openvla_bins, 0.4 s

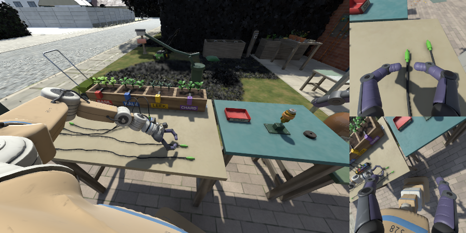R 318 19 189, -4 37 93, 76 61 -21, 126, tips 0 -74 146, 0 74 147. L 13 141 629, 81 49 32, -11 67 -73, 24, tips 0 21 130, 0 -20 131. Base. Head 29 42. Camera 1359, 0 -74 -67

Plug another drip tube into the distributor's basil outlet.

128 128 128 128 128 128 255 128 128 128 128 128 128 150 142 138 126 129 129 49 128 128 128 128 128 128 128 128 128 128 128
